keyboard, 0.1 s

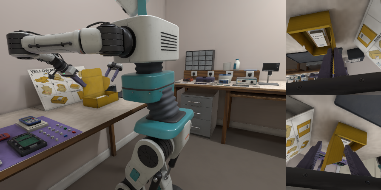R -292 149 1217, -35 71 -61, 92 15 -36, 64. L -413 153 996, 36 71 61, -86 0 51, 5. Base. Camera 300, -1 23 97, 100 4 0

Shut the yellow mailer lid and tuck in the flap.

R> a4 r1 s3 q1 L> x5
